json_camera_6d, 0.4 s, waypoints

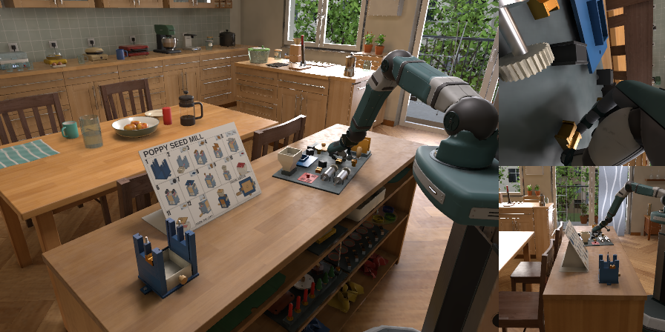R 421 -32 1637, 40 55 74, -78 -21 58, 12, tips 15 27 124, 15 65 126, 6 43 74. Base. Camera 1474, 1 -91 -42
{"arm": {"position": [0.421, -0.032, 1.637], "rotation": [-0.477, 0.808, -0.346, -0.785, -0.215, 0.581], "gripper": 0.012, "thumb": [0.015, 0.027, 0.124], "index": [0.015, 0.065, 0.126], "middle": [0.006, 0.043, 0.074]}, "base": [0.000, 0.000, 0.000]}

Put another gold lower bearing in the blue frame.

{"arm": {"position": [0.421, -0.032, 1.637], "rotation": [-0.477, 0.808, -0.347, -0.786, -0.215, 0.580], "gripper": 0.000, "thumb": [0.016, 0.034, 0.123], "index": [0.016, 0.057, 0.124], "middle": [0.006, 0.043, 0.072]}, "base": [0.000, 0.000, 0.000]}
